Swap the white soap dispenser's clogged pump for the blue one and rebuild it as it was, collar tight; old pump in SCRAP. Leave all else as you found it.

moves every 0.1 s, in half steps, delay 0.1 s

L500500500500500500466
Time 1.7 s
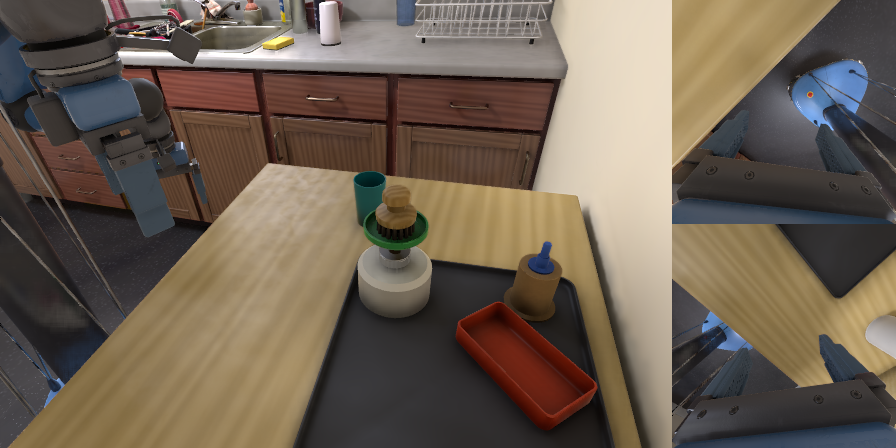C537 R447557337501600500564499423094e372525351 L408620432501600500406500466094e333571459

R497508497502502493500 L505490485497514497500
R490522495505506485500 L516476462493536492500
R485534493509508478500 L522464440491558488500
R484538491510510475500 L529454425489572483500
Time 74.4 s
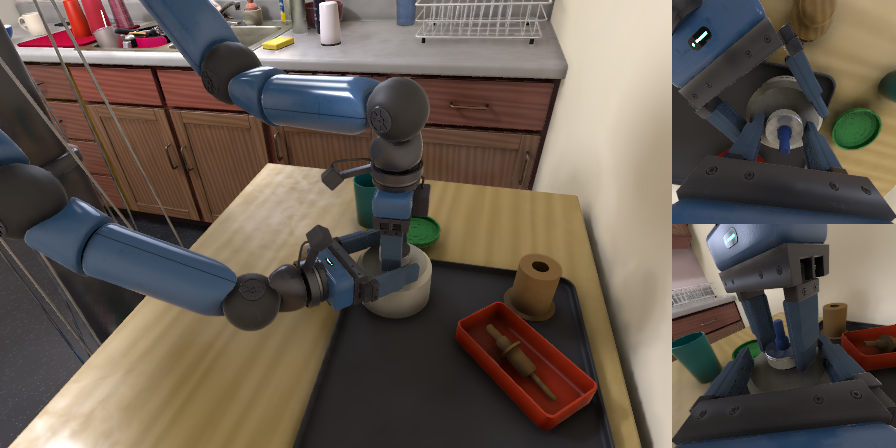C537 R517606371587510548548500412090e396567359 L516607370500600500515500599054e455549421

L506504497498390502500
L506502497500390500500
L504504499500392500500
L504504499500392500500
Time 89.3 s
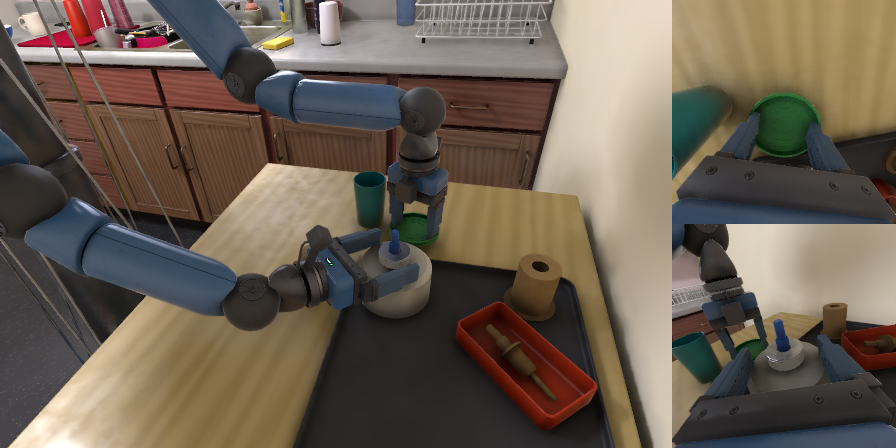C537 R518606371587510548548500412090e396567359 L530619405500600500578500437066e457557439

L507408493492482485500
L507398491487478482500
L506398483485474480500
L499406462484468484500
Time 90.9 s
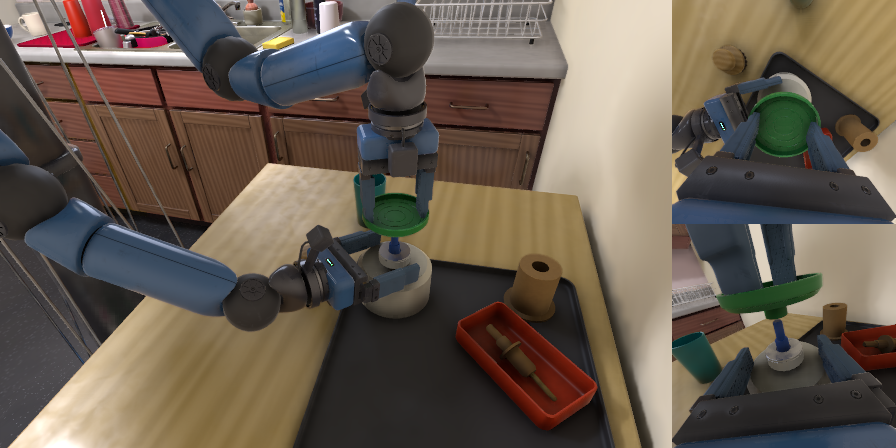C537 R518606371587510548548500412090e396567359 L516588370500600500599500510066e457547420

hold
hold
hold
L506504497
L508504497
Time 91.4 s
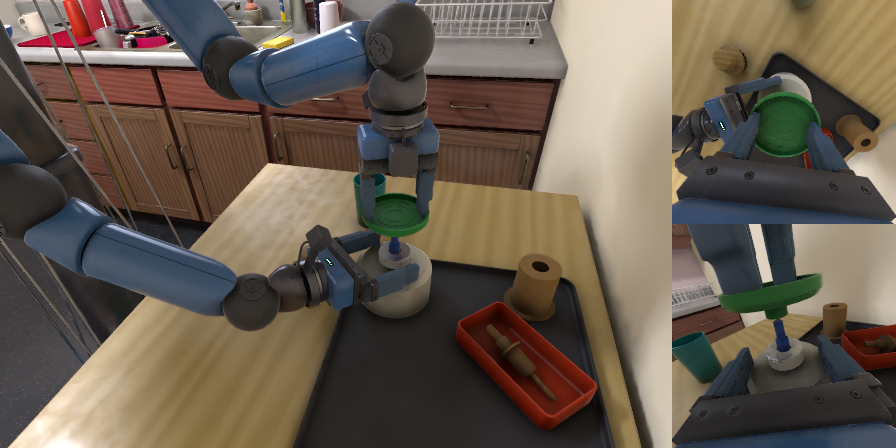C537 R517606371587510548548500412090e396567359 L516588370500600500600500510066e457547420

hold
hold
hold
L504510499
L504516501502500502500
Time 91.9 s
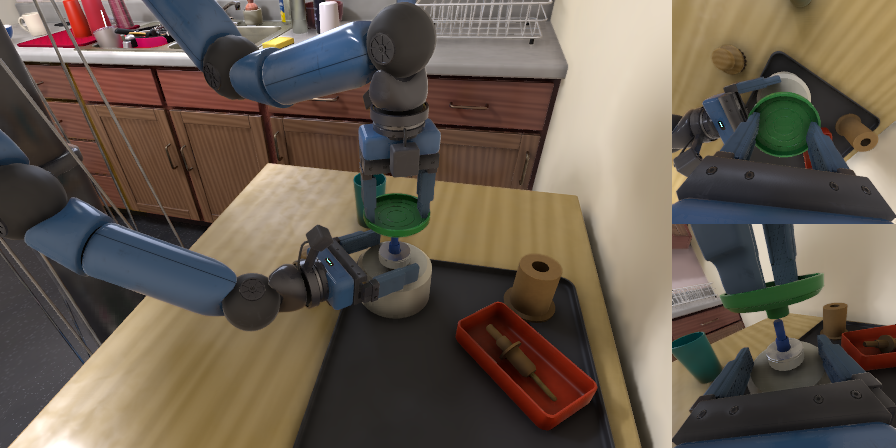C537 R517606371587510548548500412090e396567359 L516588370500600500600500510066e457547420

L504514501
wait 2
L506504499
hold
L504506497
L504512497
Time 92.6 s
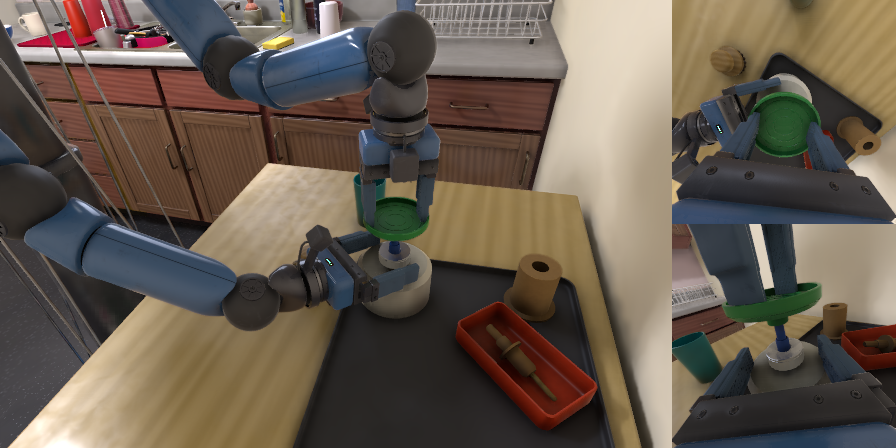C537 R517606371587510548548500412090e396567359 L516590370499600501600501510066e457547420

L506520497
L506524499
L506524499
L506520499
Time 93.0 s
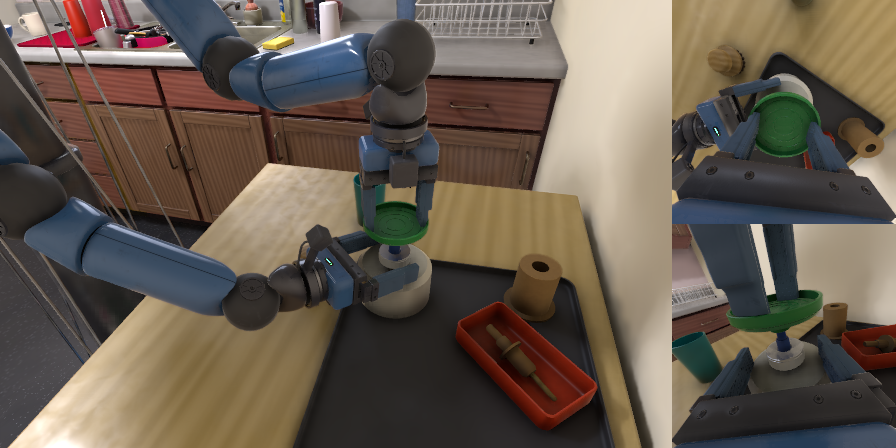C537 R517606371587510548548500412090e396567359 L516592370500600501600500510066e457547420

hold
hold
hold
L506510497
L506512497
